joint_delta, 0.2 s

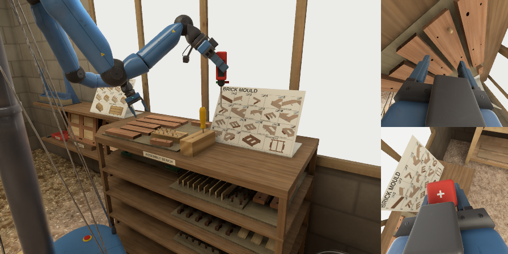R joints 5 22 104 -23 -88 27, 651 -348 385, 54 -44 -72, -62 -78 1, 46. L joints 27 11 72 25 -74 42, 531 341 85, 34 -28 -90, 89 -21 40, 72. Torso joints 845. Base. Camera 32 -1132 455, 48 82 -30, 86 -51 -3

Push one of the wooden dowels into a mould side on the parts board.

R499500501499499500490 L510498497541459661500 B500500500
